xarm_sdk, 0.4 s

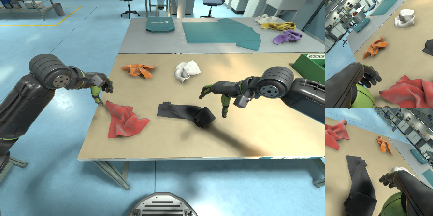R 461 -202 919, 6 6 -100, 78 62 8, 96, tips 15 -12 123, 21 106 124, 4 107 125, -13 107 121, -29 104 102. L 483 228 948, 4 0 -100, -97 22 -4, 54, tips 15 -12 124, 21 -81 125, 4 -81 125, -13 -82 122, -28 -84 109. Base. Head 0 50. Camera 99 0 1333, 64 0 -77, 0 -100 0
right.set_servo_cartesian([461.0, -202.2, 919.2, 175.2, -0.5, 128.2])
right.set_gripper_position(850)
right.move_thumb(15.2, -12.2, 123.0)
right.move_index(20.9, 106.2, 123.8)
right.move_middle(4.1, 106.7, 125.1)
right.move_ring(-12.7, 107.3, 121.4)
right.move_little(-28.6, 104.4, 102.2)
left.set_servo_cartesian([483.1, 227.6, 947.6, -177.5, 0.3, -102.6])
left.set_gripper_position(481)
left.move_thumb(14.8, -11.9, 124.4)
left.move_index(21.3, -81.3, 125.1)
left.move_middle(4.0, -81.4, 124.9)
left.move_ring(-12.6, -82.1, 121.9)
left.move_little(-27.7, -83.9, 109.2)
base.move(0.0, 0.0, 0.0)
head.move(0.1, 50.0)

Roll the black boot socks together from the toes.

right.set_servo_cartesian([459.8, -203.4, 908.9, 174.2, -0.6, 128.0])
right.set_gripper_position(820)
right.move_thumb(15.2, -6.2, 124.5)
right.move_index(20.9, 99.4, 125.9)
right.move_middle(4.1, 101.8, 125.2)
right.move_ring(-12.7, 99.5, 121.4)
right.move_little(-28.2, 99.7, 104.8)
left.set_servo_cartesian([482.9, 227.5, 947.7, -177.6, 0.3, -102.6])
left.set_gripper_position(485)
left.move_thumb(15.5, -11.6, 124.3)
left.move_index(21.3, -81.4, 125.1)
left.move_middle(4.1, -81.5, 124.9)
left.move_ring(-12.6, -82.3, 121.9)
left.move_little(-27.7, -84.1, 109.1)
